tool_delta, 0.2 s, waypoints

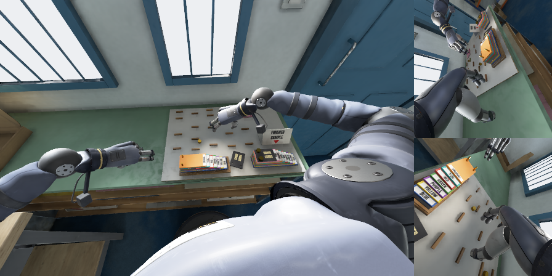R 76 497 408, -6 96 27, -99 -3 -12, 72, tips 15 3 125, 24 90 126, 7 90 125, -10 40 66, -21 39 59. L -260 488 238, -4 92 39, -95 8 -30, 72, tips 15 -3 124, 24 -90 125, 6 -90 126, -10 -40 66, -21 -39 60. Base. Head -23 55. Camera 597, 0 82 58, 100 0 0

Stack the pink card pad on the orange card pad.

R473466512501495536501t500500500i500500500m500500500r500500500l500500500 L500500500t500500500i500500500m500500500r500500500l500500500 B500500500
